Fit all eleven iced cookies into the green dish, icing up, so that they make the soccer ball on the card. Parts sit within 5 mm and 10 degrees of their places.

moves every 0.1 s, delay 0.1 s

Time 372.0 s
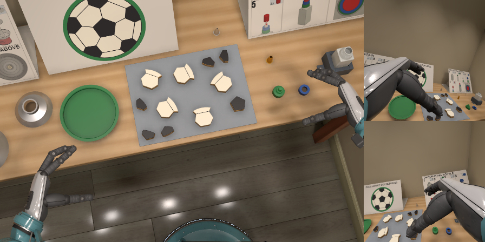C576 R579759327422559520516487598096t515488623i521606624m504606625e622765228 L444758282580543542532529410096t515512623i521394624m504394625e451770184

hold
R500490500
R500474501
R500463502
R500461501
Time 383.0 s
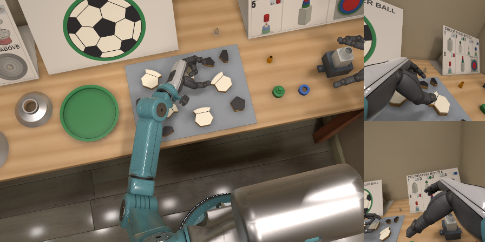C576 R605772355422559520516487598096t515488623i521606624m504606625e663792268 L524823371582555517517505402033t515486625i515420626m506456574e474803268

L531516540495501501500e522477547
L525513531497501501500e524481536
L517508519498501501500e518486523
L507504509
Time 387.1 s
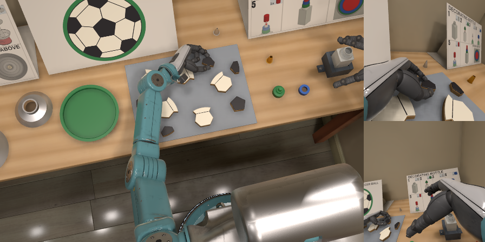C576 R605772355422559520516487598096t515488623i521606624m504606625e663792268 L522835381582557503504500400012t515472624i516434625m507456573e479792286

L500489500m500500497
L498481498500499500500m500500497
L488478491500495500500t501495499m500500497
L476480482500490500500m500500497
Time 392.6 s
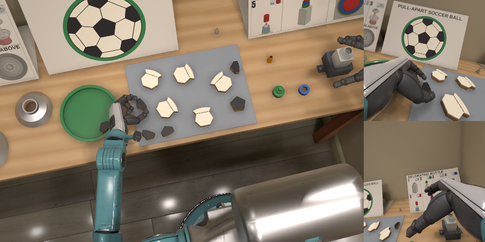C576 R605772355422559520516487598096t515488623i521606624m504606625e663792268 L471829343561562549562500422024t515480624i515426625m506457574e456803227

hold
L500504504t500506500i500495500
L500510507
L500514505
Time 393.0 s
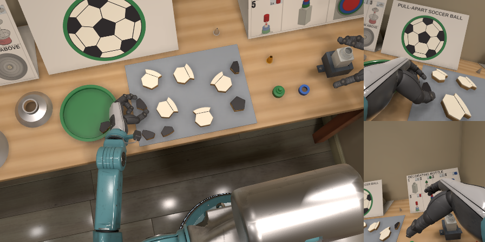C576 R605772355422559520516487598096t515488623i521606624m504606625e663792268 L471831344561562549562500422030t515484624i515422625m506457574e456803229

L500514502
L500509500
hold
hold
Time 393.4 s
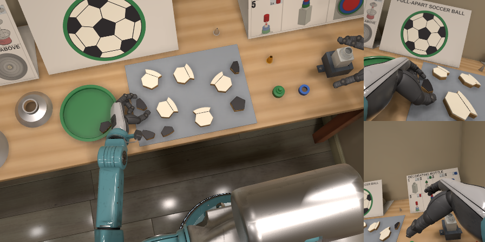C576 R605772355422559520516487598096t515488623i521606624m504606625e663792268 L471835345561562549562500422033t515486624i515421625m506457574e457803229

hold
Lt500497500i500503500
Lt500491500i500508500
Lt500498500i500503500
Lt500495500i500504500m500500499
Lt500499500m500500501
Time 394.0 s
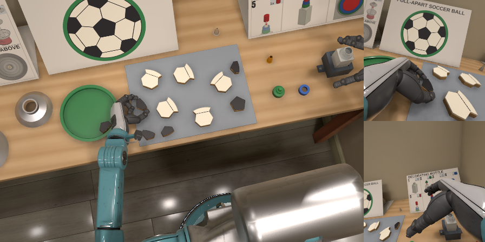C576 R605772355422559520516487598096t515488623i521606624m504606625e663792268 L471835345561562549562500422024t515480624i515426625m506457573e457803229

Lt500496500i500505500
Lt500496500i500505500
Lt500499500i499500500
Lt500497499i500503499m500500499
Lt500496499i500505499m501500497
L500499499t500495499i501506499
L500490499m500500497
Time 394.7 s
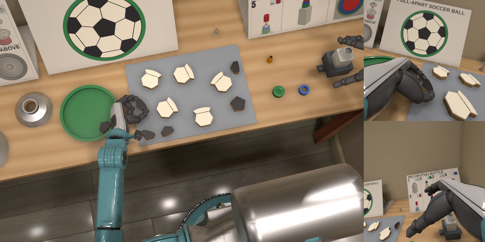C576 R605772355422559520516487598096t515488623i521606624m504606625e663792268 L471835345561562549562500422022t515479624i515428625m507457572e457803229

L498481500500501500500m500500497
L490477501500502500500m500500497
L480479503500504500500m500500497
L470487504500506500500
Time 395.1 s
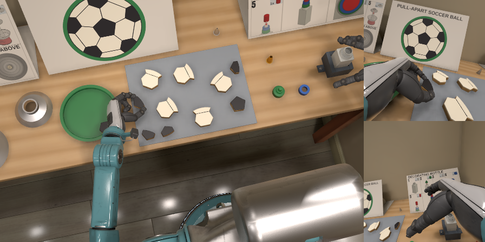C576 R605772355422559520516487598096t515488623i521606624m504606625e663792268 L468827345562562548561500421021t515479624i516429625m507457569e454802229

L463496504500507499500i500505499m500499498
L459502504500507500500
L459506503500506500500
L469508503500504500500
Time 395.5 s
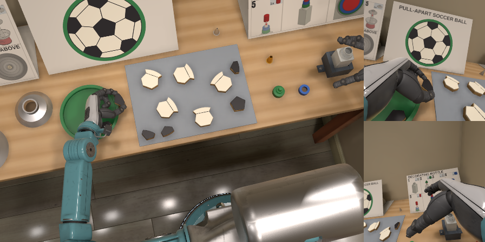C576 R605772355422559520516487598096t515488623i521606624m504606625e663792268 L453826346567562541553500415022t515479624i515429625m506456567e439790233

L481508502500503500500
L492505501
hold
hold
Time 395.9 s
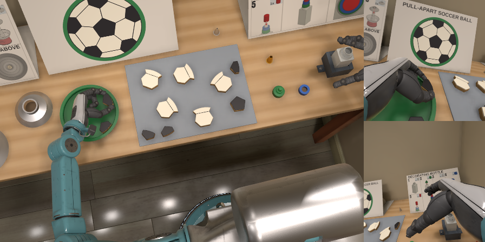C576 R605772355422559520516487598096t515488623i521606624m504606625e663792268 L446829347568562539549500413022t515479624i515429625m506456567e438789237

hold
L501502500
L500504500
L500506500
L500506500
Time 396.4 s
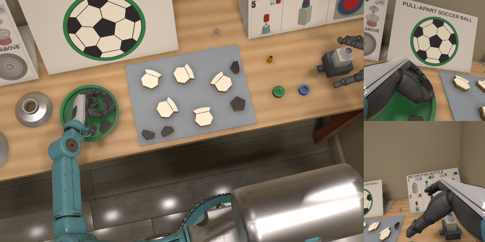C576 R605772355422559520516487598096t515488623i521606624m504606625e663792268 L446830347568562539549500413022t515479624i515429625m506456567e438789237

L500506500
L500506500
L500506500501500500500
L501506500
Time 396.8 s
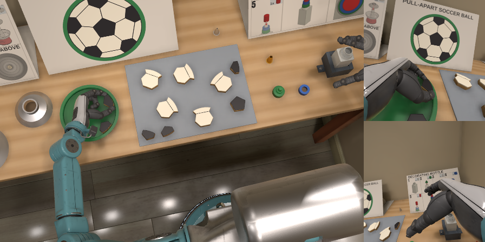C576 R605772355422559520516487598096t515488623i521606624m504606625e663792268 L446832347568562539549500413022t515479624i515429625m506456567e440791238

L500505500
L500502500
hold
hold
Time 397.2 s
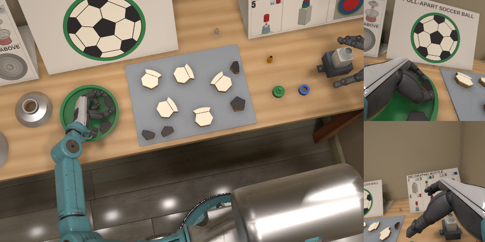C576 R605772355422559520516487598096t515488623i521606624m504606625e663792268 L446834347568562539549501413022t515479624i515429625m506456567e440791238

hold
Lt500498500i500502500
L500499500t499500500i500501500
L500498500t500501500i500499500
L500497500t500502500i500498500
L500490500t500502500i500497500
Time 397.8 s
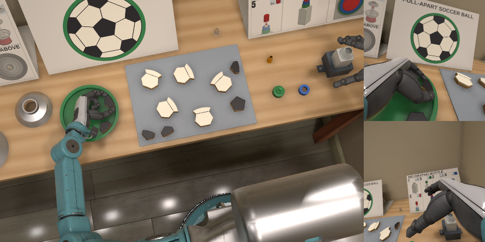C576 R605772355422559520516487598096t515488623i521606624m504606625e663792268 L446833347568562539549501413024t515480624i515427625m506456567e440791238

L501483499500501500500t500502500
L508482492500504500500i500498500m500500503
L517487485500508500500i500498500m500501505
L527493477500512499500m500501505
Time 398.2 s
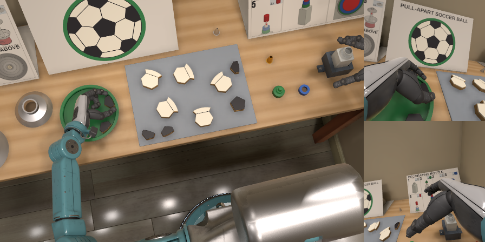C576 R605772355422559520516487598096t515488623i521606624m504606625e663792268 L449827344570562535545501410027t515482624i515424625m506456569e437788234

L533498472500515499500m500500504
L535500470500516500500m500500503
L535500469500516500500
L535502469499516499500
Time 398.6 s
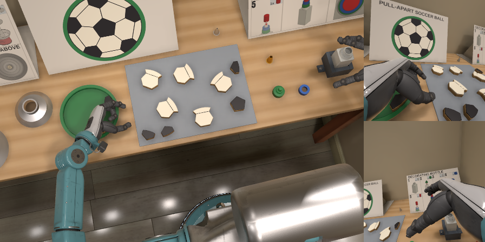C576 R605772355422559520516487598096t515488623i521606624m504606625e663792268 L464826331576562519524501403027t515482624i515424625m506457574e437787227

L534505471499516499500
L526507478500513500500
L517506486500508500500
L508504493
